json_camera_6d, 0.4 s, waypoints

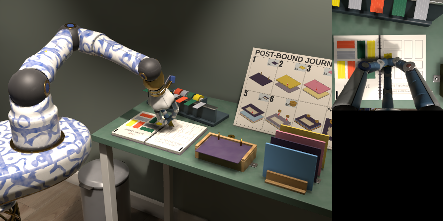R 7 29 1576, 24 64 73, 51 56 -65, 0, tips 0 -7 145, 6 3 146, -7 4 146. Base. Camera 762, -1 -90 -43
{"arm": {"position": [0.007, 0.029, 1.576], "rotation": [0.827, -0.527, 0.195, 0.510, 0.559, -0.654], "gripper": 0.000, "thumb": [0.000, -0.007, 0.145], "index": [0.006, 0.003, 0.146], "middle": [-0.007, 0.004, 0.146]}, "base": [0.000, 0.000, 0.000]}

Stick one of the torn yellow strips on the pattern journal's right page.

{"arm": {"position": [0.001, 0.038, 1.572], "rotation": [0.875, -0.251, 0.415, 0.484, 0.407, -0.775], "gripper": 0.000, "thumb": [0.000, 0.002, 0.140], "index": [-0.007, -0.004, 0.137], "middle": [0.007, -0.004, 0.138]}, "base": [0.000, 0.000, 0.000]}
